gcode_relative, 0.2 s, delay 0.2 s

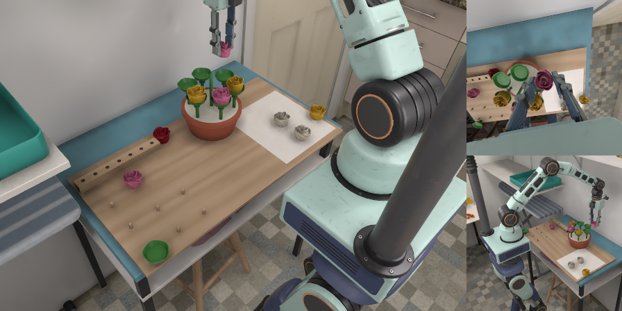R 597 -137 1007, 0 -1 -100, 11 -99 1, 41. Base. Camera -146 531 1586, 50 -49 -72, -67 -74 3

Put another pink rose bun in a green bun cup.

G91 G1 X1.0 Y45.4 Z2.7 A-0.1 B-0.2 C0.0 S39.0
